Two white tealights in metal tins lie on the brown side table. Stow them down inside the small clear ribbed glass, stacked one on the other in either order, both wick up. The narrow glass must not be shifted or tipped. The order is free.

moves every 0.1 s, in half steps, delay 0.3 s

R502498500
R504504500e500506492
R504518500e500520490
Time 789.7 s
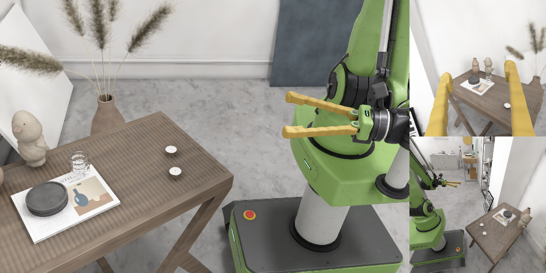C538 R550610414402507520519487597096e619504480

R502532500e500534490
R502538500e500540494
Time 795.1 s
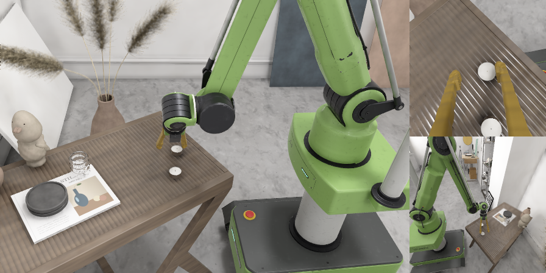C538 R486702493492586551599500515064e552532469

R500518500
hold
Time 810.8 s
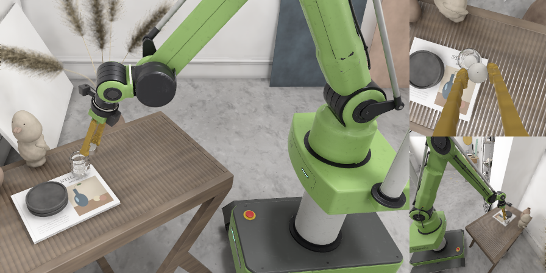C538 R425682461464592515536499593036e553532469

hold
R502496500
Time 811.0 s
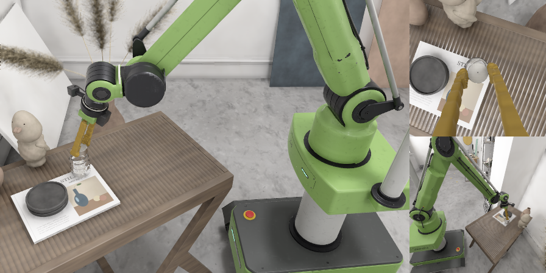C538 R421683461464592514534499594036e551533469

hold
R502498500
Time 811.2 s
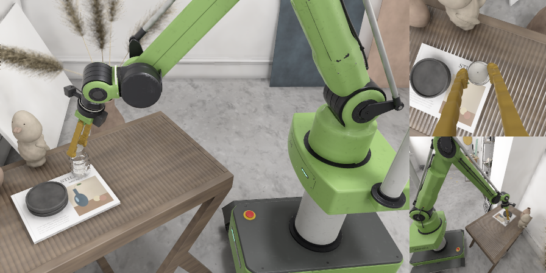C538 R420683461464592514534500594036e550534469

R502506500
R502512500
R502512500
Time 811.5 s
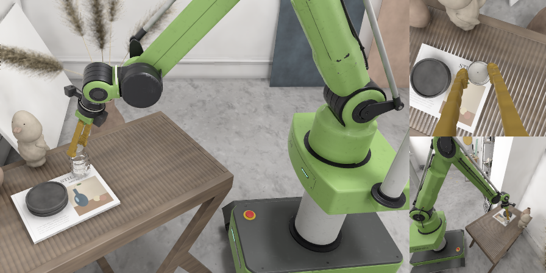C538 R420683461463592514534500594036e550534469

R502510500
R502510500
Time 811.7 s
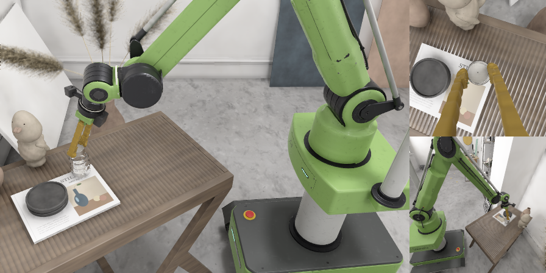C538 R420684461463592514534500594036e549534469

R502510500
hold
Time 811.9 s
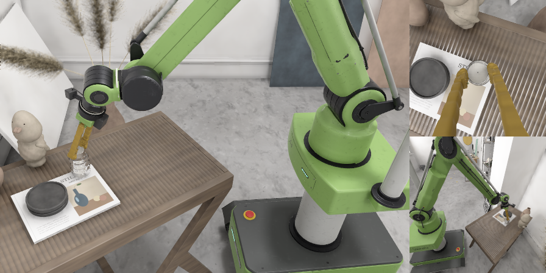C538 R421686461463592514534500594036e548535469

hold
hold
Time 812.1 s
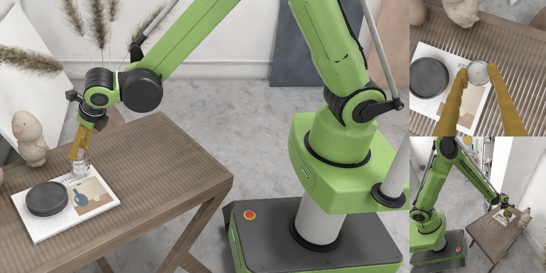C538 R421687461463592514534500594036e548535469

R500498500500500500528
hold
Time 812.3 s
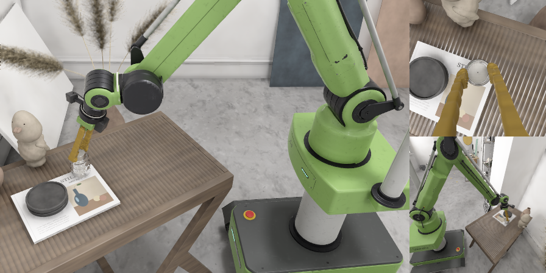C538 R421688461463592514534500594036e547535469

hold
hold
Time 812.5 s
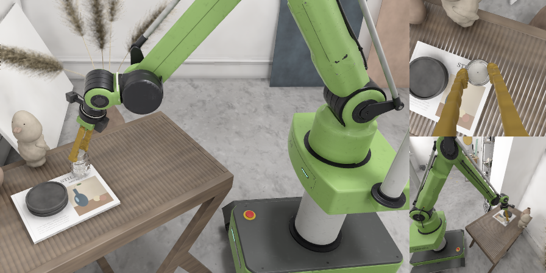C538 R421688461464592514534500594036e547536469

hold
hold
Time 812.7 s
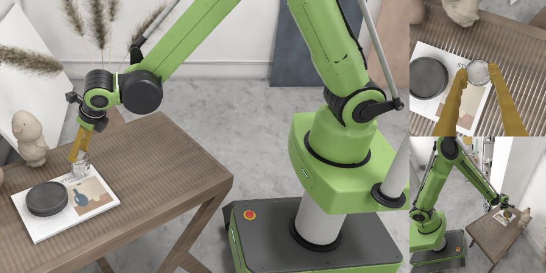C538 R420688461464592514534500594046e547536469

hold
hold
